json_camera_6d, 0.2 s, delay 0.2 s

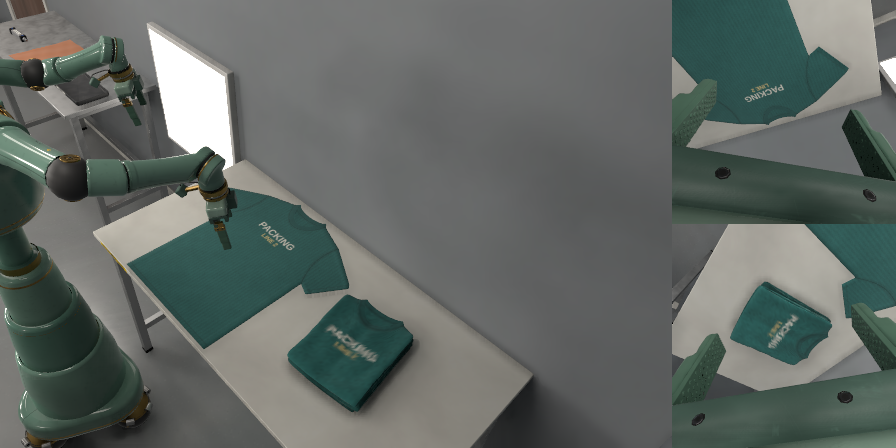R -285 12 1403, 9 71 70, -13 -68 72, 110. L -622 -357 1702, 15 70 70, -12 -69 71, 110. Base. Camera 1496, 5 -73 -68
{"right": {"position": [-0.285, 0.012, 1.403], "rotation": [-0.988, 0.155, -0.028, -0.127, -0.685, 0.718], "gripper": 0.110}, "left": {"position": [-0.622, -0.357, 1.702], "rotation": [-0.982, 0.188, 0.016, -0.120, -0.690, 0.713], "gripper": 0.110}, "base": [0.000, 0.000, 0.000]}

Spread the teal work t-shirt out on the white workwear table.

{"right": {"position": [-0.284, 0.016, 1.407], "rotation": [-0.987, 0.156, -0.028, -0.128, -0.683, 0.719], "gripper": 0.110}, "left": {"position": [-0.622, -0.353, 1.706], "rotation": [-0.982, 0.189, 0.015, -0.122, -0.690, 0.713], "gripper": 0.110}, "base": [0.000, 0.000, 0.000]}
